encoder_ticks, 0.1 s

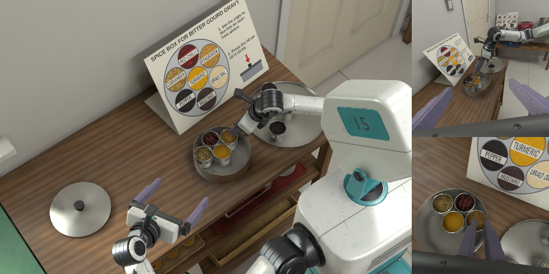R joints 60 11 -62 86 -138 85 36, 576 14 97, 40 18 -90, 41 -91 0, 16. L joints -24 60 56 117 125 -83 139, 365 332 322, 45 -77 -44, -85 -52 4, 128. Torso joints 334. Base. Camera -332 661 1785, 46 -27 -84, -54 -84 -2
2732,2174,1344,3023,476,3020,2459,16,1780,2727,2685,3378,3465,1098,3633,128,334,0,0,2048

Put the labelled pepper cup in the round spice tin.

2714,2249,1365,3129,490,3067,2501,16,1780,2727,2685,3378,3465,1098,3633,128,334,0,0,2048
